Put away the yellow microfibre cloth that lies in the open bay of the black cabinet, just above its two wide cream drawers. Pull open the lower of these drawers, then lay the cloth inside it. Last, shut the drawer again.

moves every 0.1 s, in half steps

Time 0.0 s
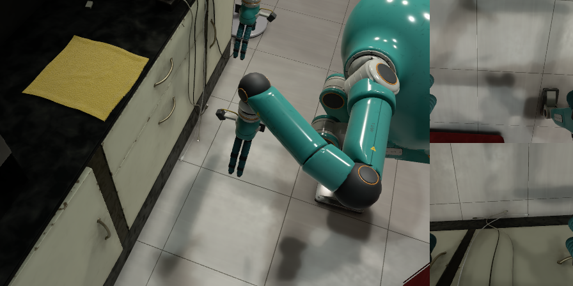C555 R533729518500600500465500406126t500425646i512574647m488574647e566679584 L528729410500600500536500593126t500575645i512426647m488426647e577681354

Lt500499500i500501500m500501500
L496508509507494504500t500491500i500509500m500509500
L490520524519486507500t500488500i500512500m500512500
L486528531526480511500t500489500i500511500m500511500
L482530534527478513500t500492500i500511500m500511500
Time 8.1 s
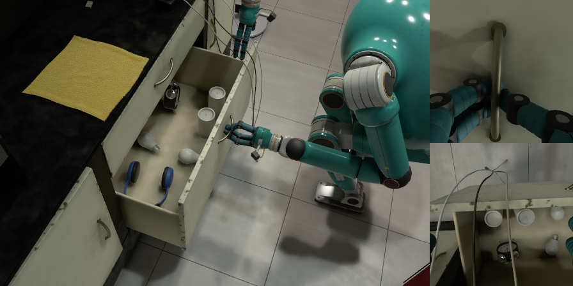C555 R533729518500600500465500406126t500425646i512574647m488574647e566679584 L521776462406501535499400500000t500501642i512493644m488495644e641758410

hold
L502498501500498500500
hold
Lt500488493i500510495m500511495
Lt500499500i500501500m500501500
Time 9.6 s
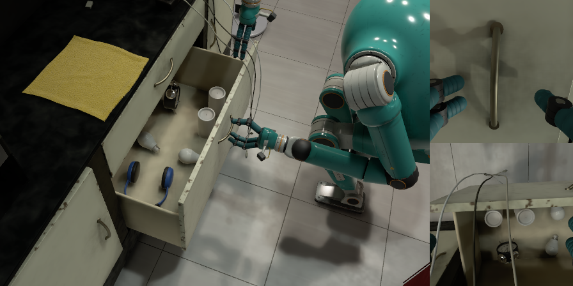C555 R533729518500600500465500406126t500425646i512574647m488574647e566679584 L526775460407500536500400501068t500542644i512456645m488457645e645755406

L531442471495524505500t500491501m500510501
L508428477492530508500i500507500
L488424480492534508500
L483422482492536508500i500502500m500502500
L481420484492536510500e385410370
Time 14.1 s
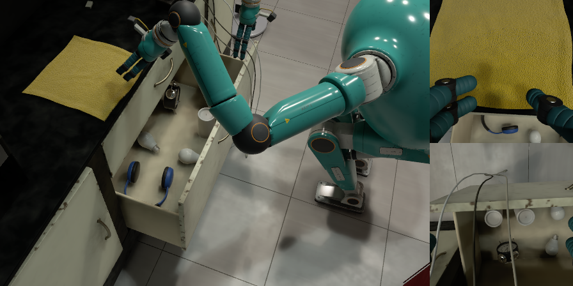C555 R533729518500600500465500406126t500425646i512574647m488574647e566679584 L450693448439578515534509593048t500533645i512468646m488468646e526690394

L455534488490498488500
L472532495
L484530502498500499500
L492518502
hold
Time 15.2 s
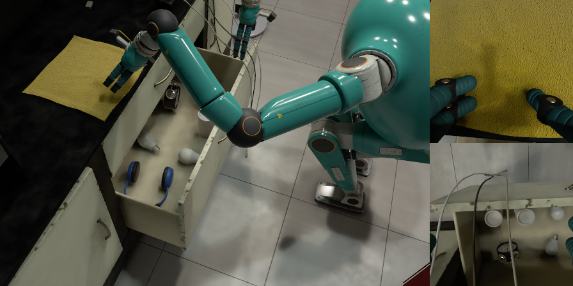C555 R533729518500600500465500406126t500425646i512574647m488574647e566679584 L443702446444582511534511593048t500533645i512468646m488468646e524692398

L500508500
L500508500
L500508500
L500508500
L500508500
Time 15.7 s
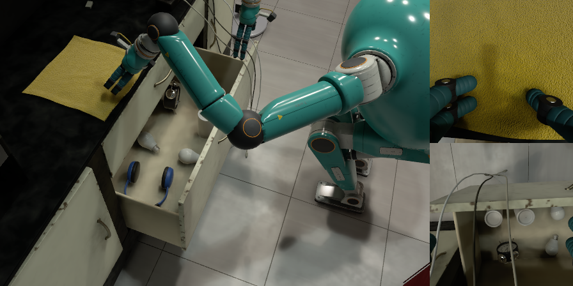C555 R533729518500600500465500406126t500425646i512574647m488574647e566679584 L443703447443582511534511593048t500533645i512468646m488468646e524693397

L500510500
L500500500
hold
Lt500500501
hold
hold
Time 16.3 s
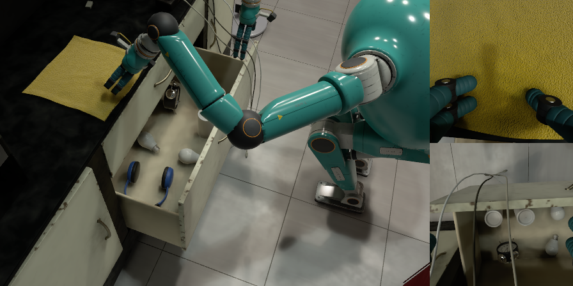C555 R533729518500600500465500406126t500425646i512574647m488574647e566679584 L443703447444582511534511593048t500533646i512468646m488468646e524693398

Lt500501500
Lt500495500i500505500m500505500
L500504500
L500506500t500495500
Lt500495500i500504500m500505500
L499506498t500494500i500504500m500505500
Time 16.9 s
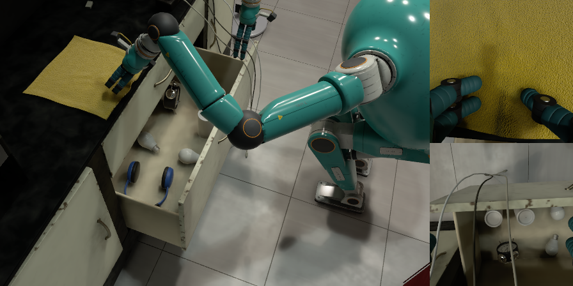C555 R533729518500600500465500406126t500425646i512574647m488574647e566679584 L443704447443582511535511593037t500527646i512474646m488473647e524693397

Li500504500m500505500
Lt500495500i500504500m500505500
L498508501t500495500i500504500m500505500
Lt500495500i500504500m500505500
Lt500495500i500504500m500505500
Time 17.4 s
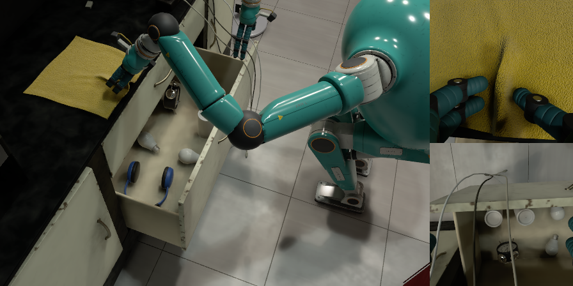C555 R533729518500600500465500406126t500425646i512574647m488574647e566679584 L443704446443582511534512593025t500519646i512479646m488476647e524693397

Lt500495500i500504500m500506500
Lt500495500i500504501m500501500
Lt500495500i500504501
Lt500495500i500505500
Lt500495500i500506500
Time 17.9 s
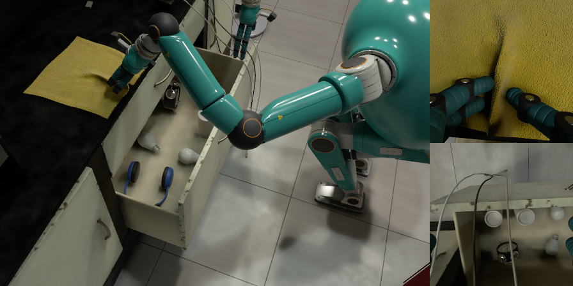C555 R533729518500600500465500406126t500425646i512574647m488574647e566679584 L443704446443582510534512593014t500512646i512485647m488476647e524693397

Lt500495500i500506500
Lt500495500i500506500
Lt500494500i500506500
Lt500494500i500506500
Lt500494499i500507499
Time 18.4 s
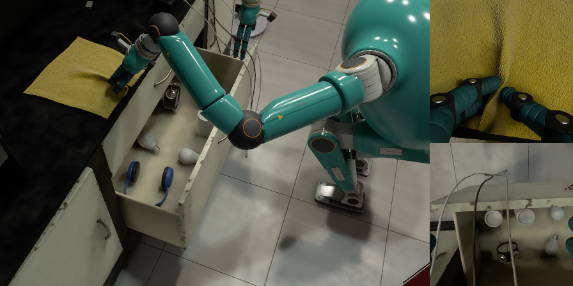C555 R533729518500600500465500406126t500425646i512574647m488574647e566679584 L443704447443582510534512593006t500507647i512491649m488476647e524693397

Lt500494499i500509499
Lt500494497i500506497m500503499
Lt500482490i500516492m500513496
Lt500471482i500525487m500522493
L500508500t500468478i500530484m500525491
Lm500518493
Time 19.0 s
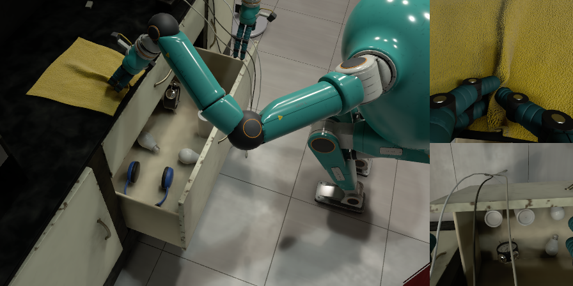C555 R533729518500600500465500406126t500425646i512574647m488574647e566679584 L443704446443582511534512593000t500502645i512490648m488486644e524693397

hold
Lm500515494
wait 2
L504486499
L510470497
L519452493498502501500
L529442486496508501500
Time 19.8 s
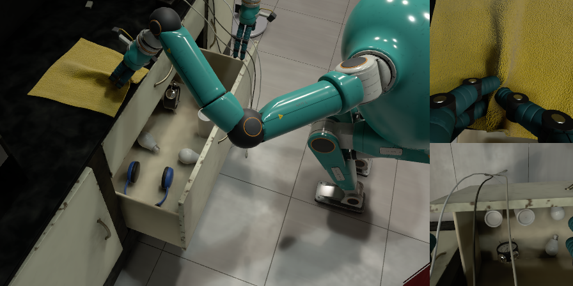C555 R533729518500600500465500406126t500425646i512574647m488574647e566679584 L445698446444582510535512593000t500502645i512490648m488487644e524691397

L545440475494518502500
L559444467492526502500
L568454462488530503500
L570466460487532504500
L565478459487536504500e558466432
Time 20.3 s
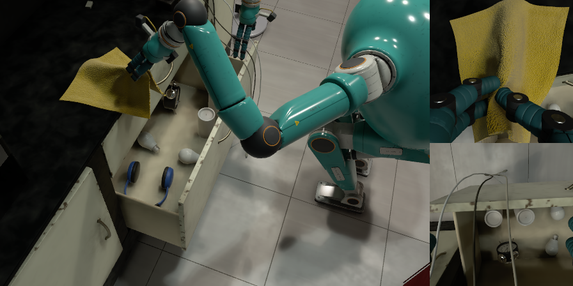C555 R533729518500600500465500406126t500425646i512574647m488574647e566679584 L461685437444581516555522581000t500502645i512490648m488487643e533684384

L558486463486536502500
L546500471484534500500
L535514476481532499500
L524526481481532497500
L518532483481532497500
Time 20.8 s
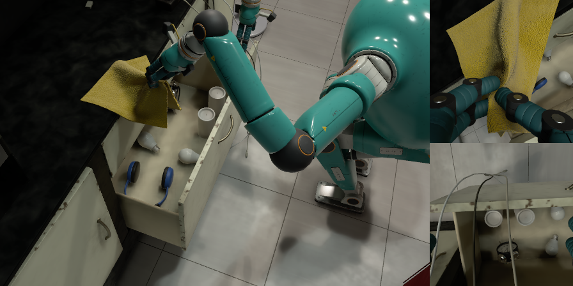C555 R533729518500600500465500406126t500425646i512574647m488574647e566679584 L473686430449584520576534555000t500502645i512491648m488488643e546677372

L516538483478532496500
L514540484478532496500
L515538486479532498500
L515536486481528497500
L510522491487518497500
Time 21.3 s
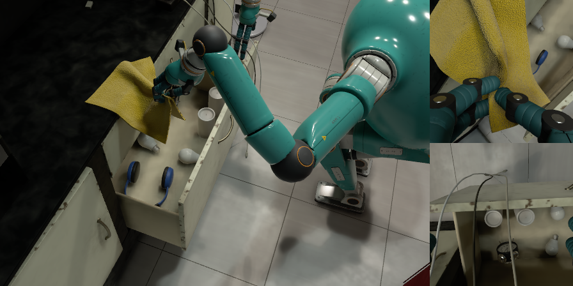C555 R533729518500600500465500406126t500425646i512574647m488574647e566679584 L477696426456588517589539524000t500501645i512491648m488488643e547685371

hold
L500500500t500472480
hold
hold
hold
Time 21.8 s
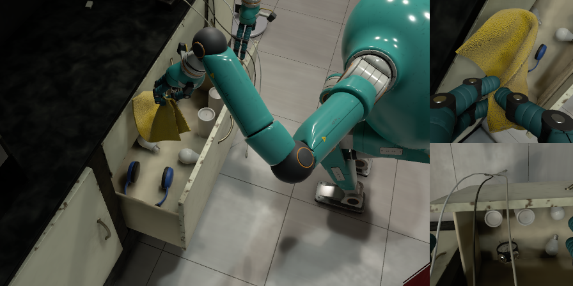C555 R533729518500600500465500406126t500425646i512574647m488574647e566679584 L477697425457589516590539520000t500501645i512491648m488488643e547685371

hold
L498524501497506497500
L496548501493512491500
L492568500490516488500
L492576502488520487500e491518507
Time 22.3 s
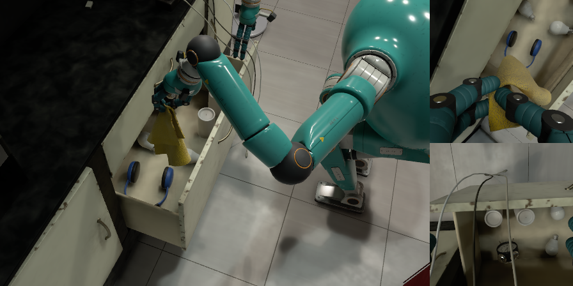C555 R533729518500600500465500406126t500425646i512574647m488574647e566679584 L477706425463592515593535512000t500501645i512491648m488488643e546687371

L492590502487522483500e486526510
L492598502486524481500e481530516
L492602502486526479500
L492600502484526481500
L491606505484524481500
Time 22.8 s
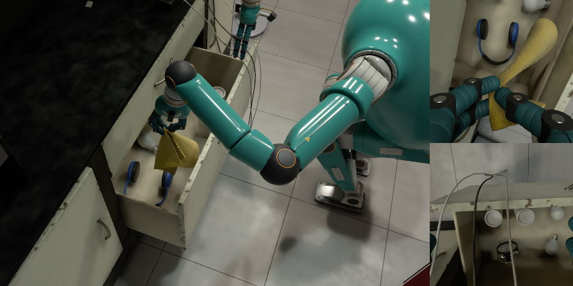C555 R533729518500600500465500406126t500425646i512574647m488574647e566679584 L475732426482598509597519486000t500501645i512491648m488488643e541696376

L491604505487522483500
L493604504490518488500
L492602502494510493500
L494606502497504497500
L492604502
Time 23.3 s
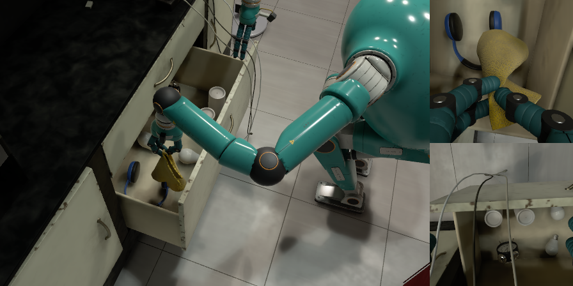C555 R533729518500600500465500406126t500425646i512574647m488574647e566679584 L473761426493600503596507473000t500501645i512491648m488488643e537709382

L494604502
L495602504
L495598504
L494594502
L494582502
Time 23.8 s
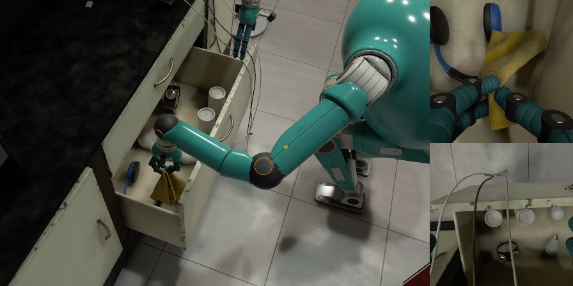C555 R533729518500600500465500406126t500425646i512574647m488574647e566679584 L471788427493600503596507473000t500501645i512491648m488488643e539722388

L494570502
L496554501
L498540501498502501500
L498522501
L499506502
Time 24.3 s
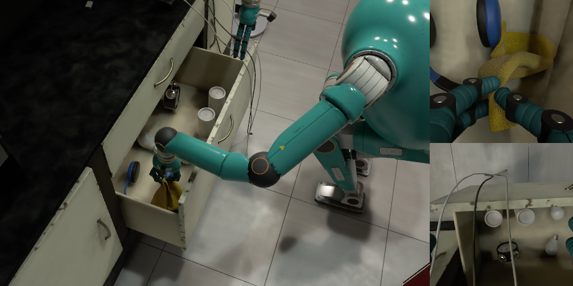C555 R533729518500600500465500406126t500425646i512574647m488574647e566679584 L470801427493600502596507472000t500501645i512491648m488488643e539728392

hold
hold
hold
hold
hold
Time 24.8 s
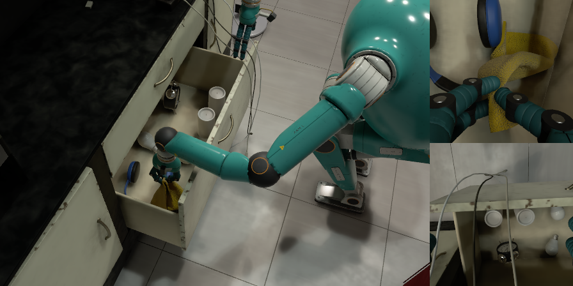C555 R533729518500600500465500406126t500425646i512574647m488574647e566679584 L470801428493600502596507472000t500501645i512491648m488488643e539728392

L500498500t500473481i500529484
Lt500486490i500517490m500506498
L500496500t500508499i500499497m500497502
L500496500t500520501i500489499m500491504
L500492500t500522502i500487499m500490504
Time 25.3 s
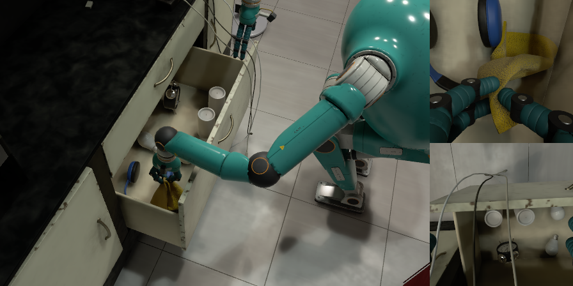C555 R533729518500600500465500406126t500425646i512574647m488574647e566679584 L470801428493600502596507472004t500509644i512489646m488485645e539728392

L500486500t500517501i500488500m500492502
L502472499t500506500i500495500m500497500
L504456499t500500499i500499500
L503440497t500498500
L505430496e497462476
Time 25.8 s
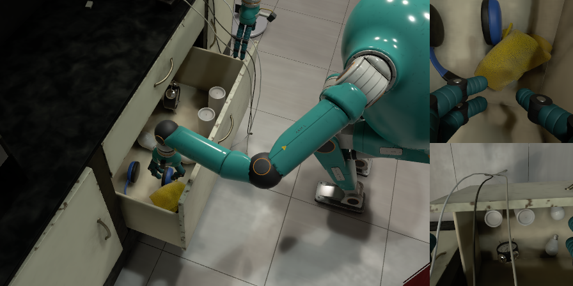C555 R533729518500600500465500406126t500425646i512574647m488574647e566679584 L471791427493600502596507472027t500523645i512479646m488479646e539724389

L506418498
L508410498502500499500
L508406498
L507404496
L508402498500498500500
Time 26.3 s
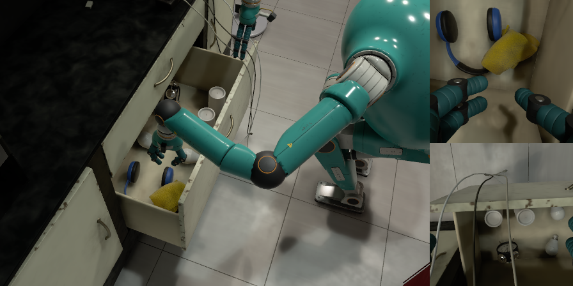C555 R533729518500600500465500406126t500425646i512574647m488574647e566679584 L473767426493600503596508472026t500522645i512479646m488479646e538712383

L511404495501498502500
L517414493502500506500
L522424490505500511500
L526434489506500515500
L526446491506500515500e536444459
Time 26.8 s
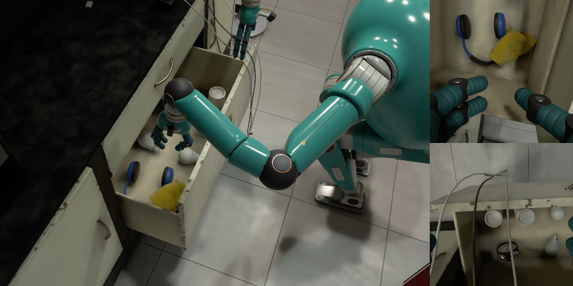C555 R533729518500600500465500406126t500425646i512574647m488574647e566679584 L477745424485599505595516473026t500522645i512479646m488479646e543700374

L517470495
L506490498
hold
hold
L518500489504502505500e524506481
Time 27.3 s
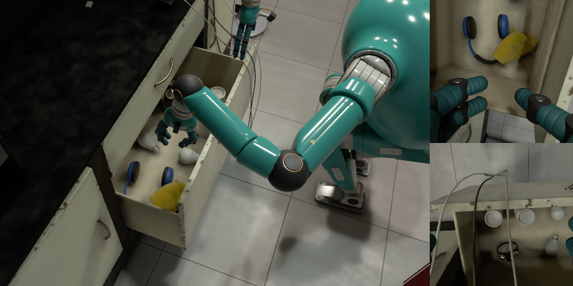C555 R533729518500600500465500406126t500425646i512574647m488574647e566679584 L480741424481598507594520474026t500522645i512479646m488479646e546695371

L535500478505504509500e545522467
L548500470505506511500e558548463
L558500463506506515500e577578462
L570500452507506517500e594590464
L578496445507506519500
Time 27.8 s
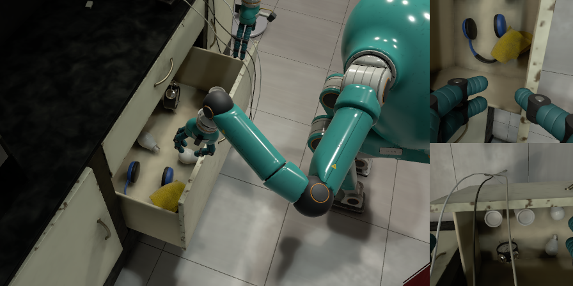C555 R533729517500600500465500406126t500425646i512574647m488574647e566679584 L493740415470594514590533470026t500522645i512479646m488479646e564710361

L582498444510508520500
L577518448510508522500
L566546455508508523500
L541574474507508519500
L514592492508506512500
